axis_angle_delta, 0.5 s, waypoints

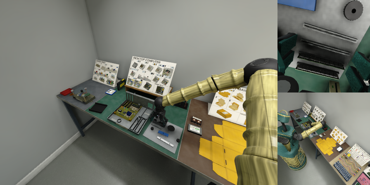R 664 -277 28, 8 -8 -99, 68 74 0, 100. Base. Head -10 35. Camera 137 -16 727, 81 -14 -58, -17 -98 0

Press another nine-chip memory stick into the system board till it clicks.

position: 0.1 0.0 0.0; rotation: 0.22 -0.88 0.43 0.1; gripper: 8.3
base: 0.0 0.0 0.0
head: 0.1 0.0
